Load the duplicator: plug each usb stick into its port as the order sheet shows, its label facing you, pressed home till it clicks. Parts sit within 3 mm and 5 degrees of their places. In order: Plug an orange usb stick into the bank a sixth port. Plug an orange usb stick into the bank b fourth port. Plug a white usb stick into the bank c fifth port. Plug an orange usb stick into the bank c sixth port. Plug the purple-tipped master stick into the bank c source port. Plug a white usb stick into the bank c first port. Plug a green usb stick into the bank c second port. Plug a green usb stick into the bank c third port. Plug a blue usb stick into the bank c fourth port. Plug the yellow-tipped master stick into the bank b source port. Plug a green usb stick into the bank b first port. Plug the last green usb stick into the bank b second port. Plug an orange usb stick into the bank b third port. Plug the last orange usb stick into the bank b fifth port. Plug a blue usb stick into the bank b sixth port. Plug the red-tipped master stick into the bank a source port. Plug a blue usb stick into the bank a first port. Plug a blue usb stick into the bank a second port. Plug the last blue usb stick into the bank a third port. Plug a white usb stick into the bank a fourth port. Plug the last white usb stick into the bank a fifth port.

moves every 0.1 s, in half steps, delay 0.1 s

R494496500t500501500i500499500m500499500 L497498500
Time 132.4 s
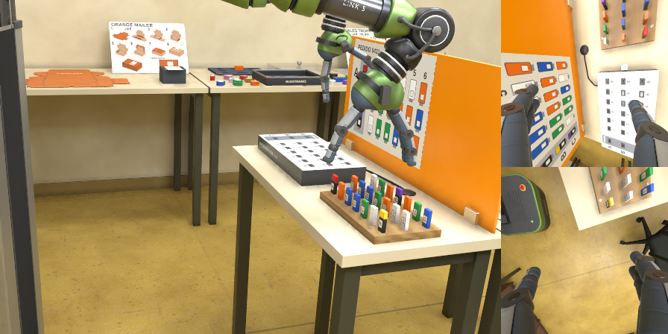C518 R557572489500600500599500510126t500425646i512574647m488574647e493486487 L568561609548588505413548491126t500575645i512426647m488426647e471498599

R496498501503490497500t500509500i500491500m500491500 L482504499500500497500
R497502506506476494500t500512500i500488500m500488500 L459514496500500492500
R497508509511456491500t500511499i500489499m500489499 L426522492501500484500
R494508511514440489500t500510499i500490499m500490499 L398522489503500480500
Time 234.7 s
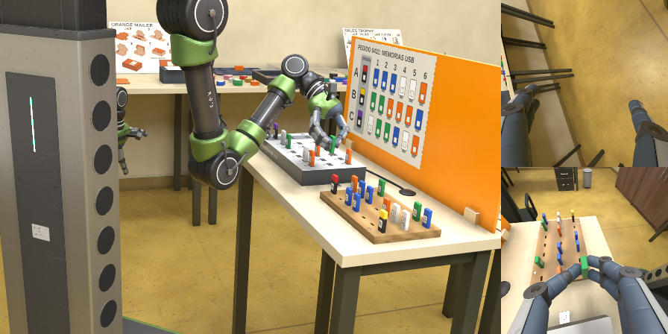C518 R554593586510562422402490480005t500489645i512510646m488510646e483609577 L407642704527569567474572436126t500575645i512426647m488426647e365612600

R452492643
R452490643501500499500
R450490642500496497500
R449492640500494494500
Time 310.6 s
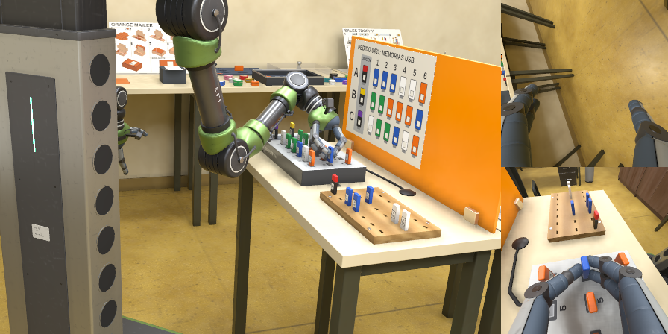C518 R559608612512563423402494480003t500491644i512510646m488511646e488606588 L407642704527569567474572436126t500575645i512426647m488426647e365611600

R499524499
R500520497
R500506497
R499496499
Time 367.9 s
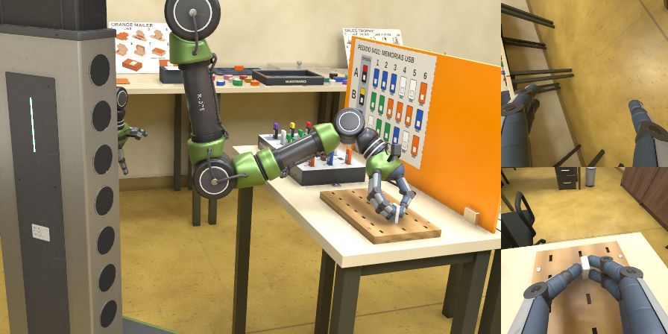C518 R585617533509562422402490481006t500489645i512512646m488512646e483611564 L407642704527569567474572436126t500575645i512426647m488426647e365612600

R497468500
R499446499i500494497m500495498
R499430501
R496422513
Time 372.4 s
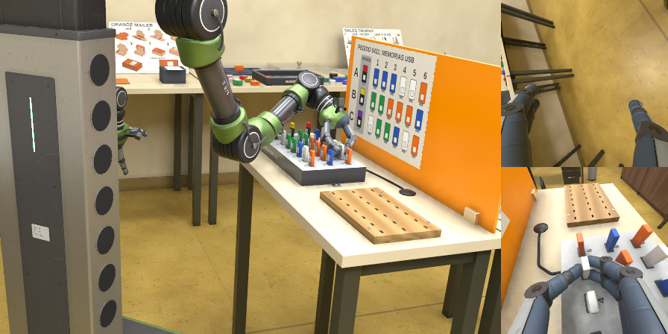C518 R569610626513563423402494479003t500491644i512511646m488511646e496600599 L407642704527569567474572436126t500575645i512426647m488426647e365611600

hold
hold
hold
R499498499t500512495i500490496m500490496
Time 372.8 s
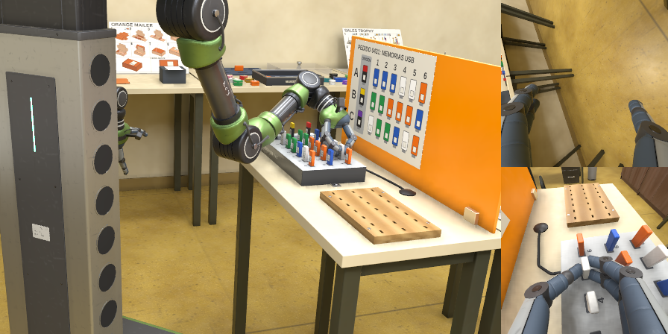C518 R569610626512563424402494479003t500491644i512511646m488511646e496600599 L407642704527569567474572436126t500575645i512426647m488426647e365612600

Rt500501500i500499500m500499500
Rt500499500i500501500m500501500
R499494499t500498500i500503500m500503500
R499482499t500497499i500503499m500503499
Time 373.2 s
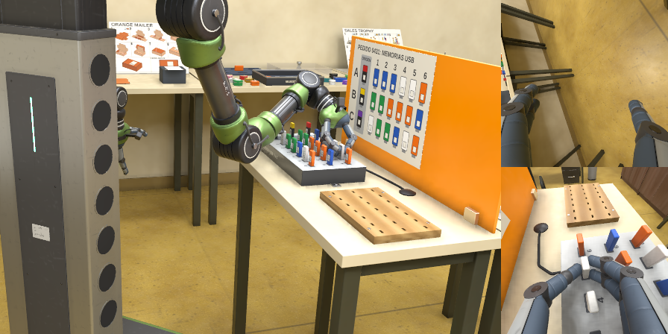C518 R569610626512563424402494479007t500489645i512512646m488513646e496600599 L407642704527569567474572436126t500575645i512426647m488426647e365612600

R499464499
R499442499i500502500m500502500
R496422499t500494501i500505501m500505501
R484412499t500485502i500513501m500513501
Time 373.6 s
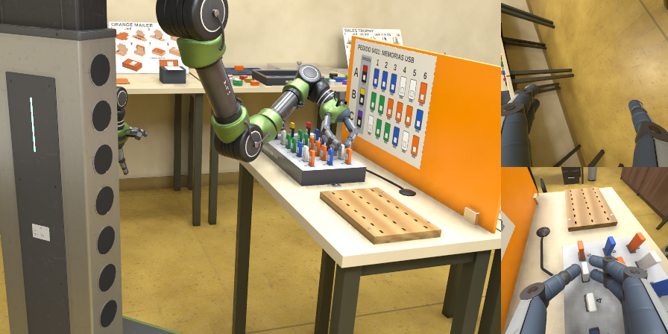C518 R569604626512563424402494479012t500486644i512515646m488515646e497599600 L407642704527569567474572436126t500575645i512426647m488426647e365612600

R466408500t500484502i500514501m500514501
R436412499i500511500
R408416499t500494500
R387424498499500499500
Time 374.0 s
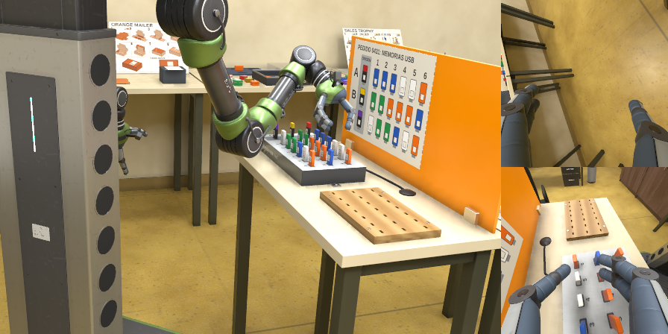C518 R563590626513564424402494479042t500470646i512529647m488529647e498597604 L407642704527569567474572436126t500575645i512426647m488426647e365612600

R378432498500498497500
R381442498497494492500
R391450499497492486500
R407458498496490484500
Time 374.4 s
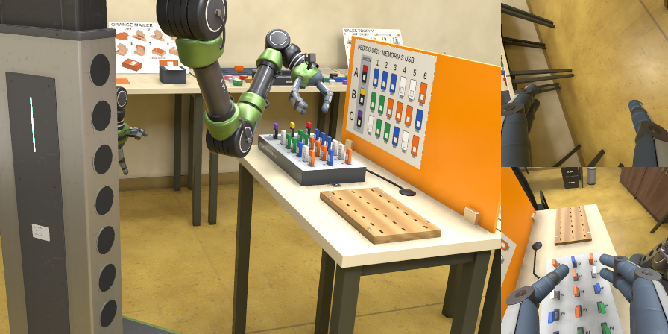C518 R545579627516563424403497476045t500468646i512530646m488530647e491598605 L407642704527569567474572436126t500575645i512426647m488426647e365612600

R424466498497492486500
R443474498497494489500
R459482499499496493500
R476488499
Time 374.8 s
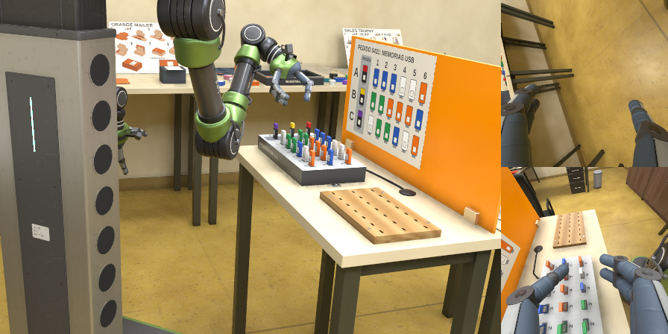C518 R534574627525560424404504472045t500468646i512530646m488530647e483600605 L407642704527569567474572436126t500575645i512426647m488426647e365612600

hold
hold
hold
hold
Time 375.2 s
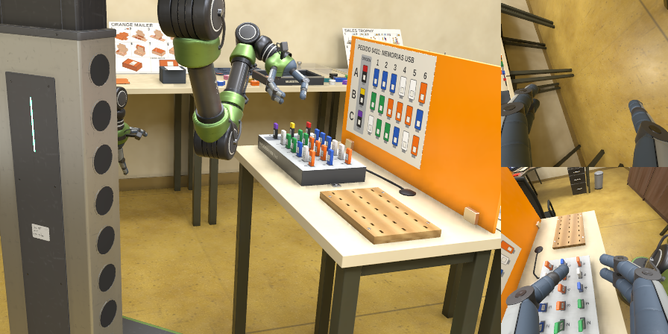C518 R531573627526560424404505471045t500468646i512530646m488530647e482601605 L407642704527569567474572436126t500575645i512426647m488426647e365612600

hold
hold
hold
hold
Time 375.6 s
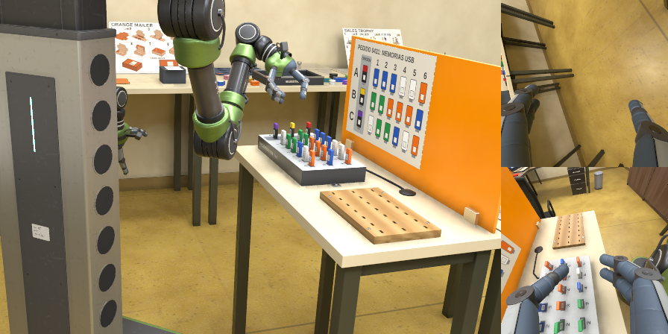C518 R531573627526560424404505471045t500468646i512530646m488530647e482601605 L407642704527569567474572436126t500575645i512426647m488426647e365612600

hold
hold
hold
hold
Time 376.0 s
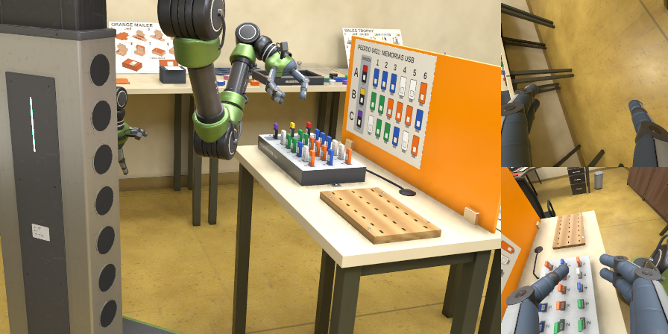C518 R531573627526560424404505471045t500468646i512530646m488530647e482601605 L407642704527569567474572436126t500575645i512426647m488426647e365612600

done
